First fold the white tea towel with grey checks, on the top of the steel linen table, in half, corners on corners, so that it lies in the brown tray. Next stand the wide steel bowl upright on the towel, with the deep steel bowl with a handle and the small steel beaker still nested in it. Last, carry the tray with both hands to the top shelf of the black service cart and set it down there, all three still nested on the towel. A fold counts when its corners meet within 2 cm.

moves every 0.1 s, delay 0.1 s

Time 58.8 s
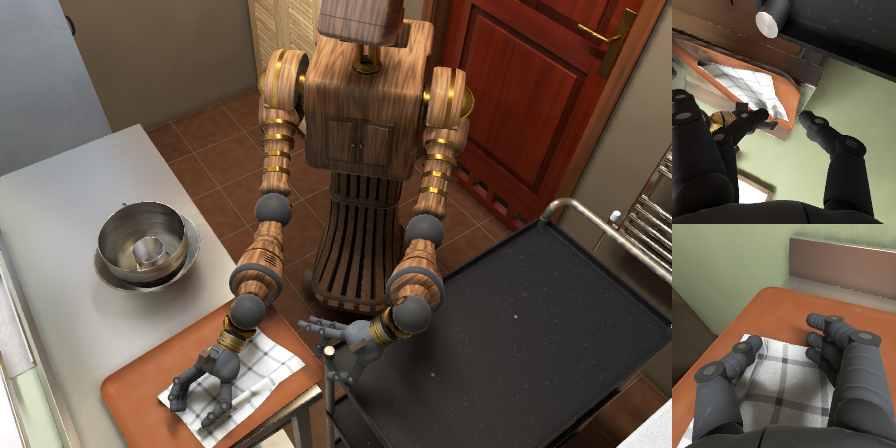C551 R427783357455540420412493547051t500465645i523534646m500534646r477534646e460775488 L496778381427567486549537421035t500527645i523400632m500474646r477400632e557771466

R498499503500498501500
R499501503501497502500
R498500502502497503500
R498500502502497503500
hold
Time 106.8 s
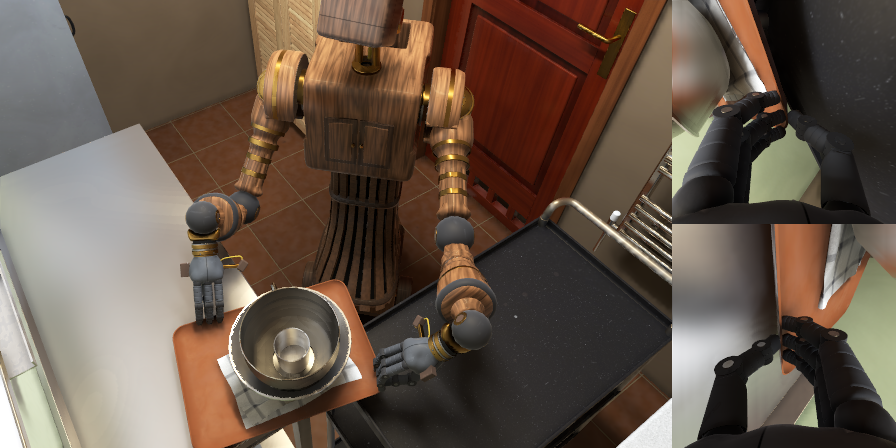C551 R428783412505568427527428436000t500489643i523504645m500503646r477503646e434803517 L527782374431572489573567487000t500513644i523488647m500496646r477496644e575768462

R500509502501500500500 L500510502500501499500
R500508502 L500507502501501499500
R500504502502500500500 L500503502502501498500
R501502502503500499500 L501501502503501498500
R501500501504500499500 L501500501504501497500t500475485
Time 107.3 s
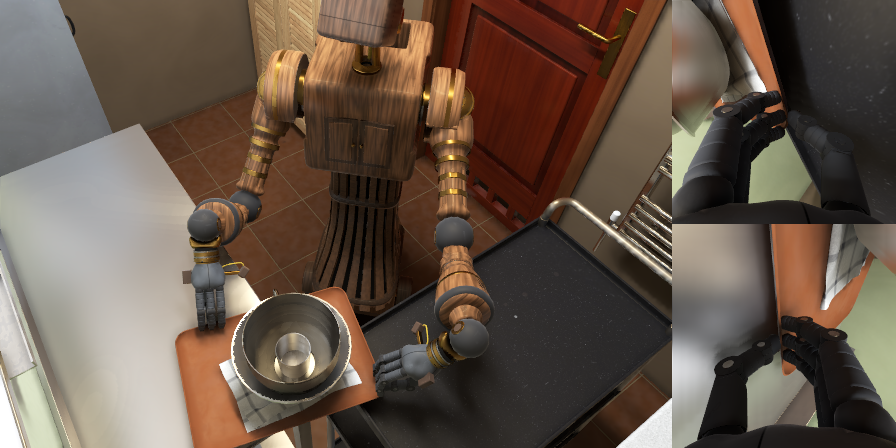C551 R427788412505569428527430434000t500489643i523504645m500503646r477503646e434804518 L527788374432573491573567489000t500513644i523489647m500496646r477495643e575768462

R500500501504500499500 L500501502506501497500
R500499501504500498500 L500501502506501497500
R500499501504500498500 L500502502505501498500
R500499501 L500502502504501498500
hold
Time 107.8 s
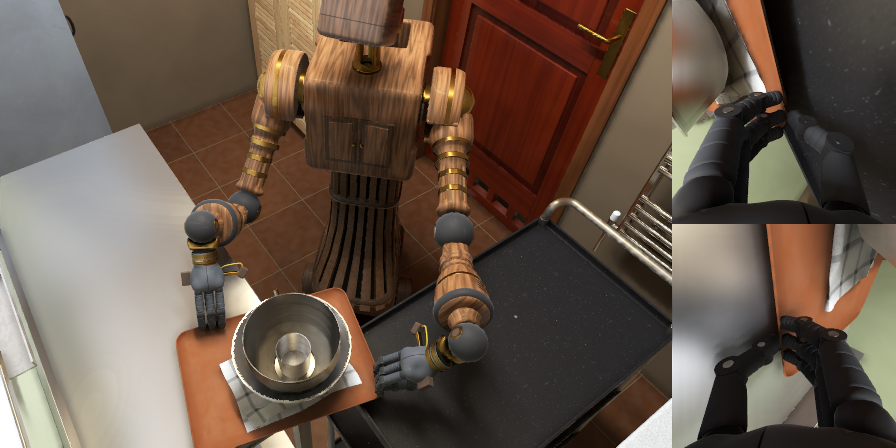C551 R428789412507574433526434430000t500489643i523504645m500503646r477503646e434802515 L527788374434575496575566494000t500512644i523490647m500496646r477494643e573762460

hold
R500498501t500518490i500491495r500492496 L499502502t500478487i500515493m500503498
Rt500509496i500496498m500495497r500496498 L498503502503501500500t500489495i500507497m500502499r500502500
R500496502t500499500i500501500m500501500r500501500 L497502502t500501500i500499500m500499500r500499500
R499494502t500498500i500502500m500502500r500502500 L496501503t500502500i500498500m500498500r500498500
